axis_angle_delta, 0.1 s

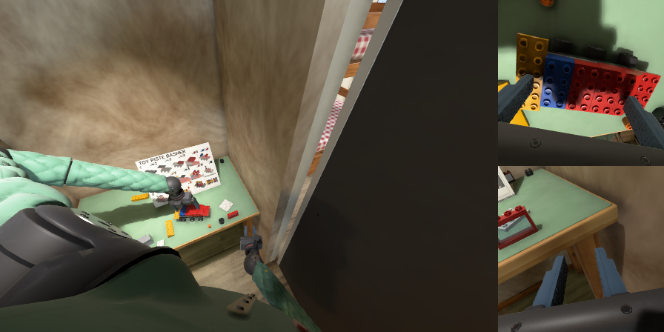R 504 210 -7, 82 47 -33, 48 -88 -5, 35. L 429 563 76, 5 -10 -99, 47 -88 11, 110. Base. Head 25 45. Camera 130 42 911, 64 30 -71, 42 -91 0

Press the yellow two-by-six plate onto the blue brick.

right position: 0.0 0.0 0.0
left position: 0.2 0.0 -1.0; rotation: -0.94 -0.35 0.04 0.5
base: 0.0 0.0 0.0
head: -0.1 0.0
